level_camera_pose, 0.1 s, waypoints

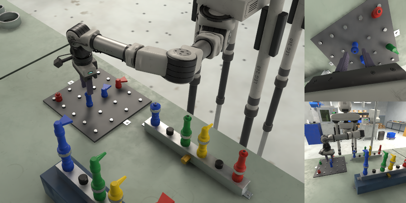R -238 881 1037, 0 100 -1, -52 1 85, 40. Base. Camera 966, 0 67 74, 100 0 0
R441720509500600499448501585040 B500500500

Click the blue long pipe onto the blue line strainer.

R441725509
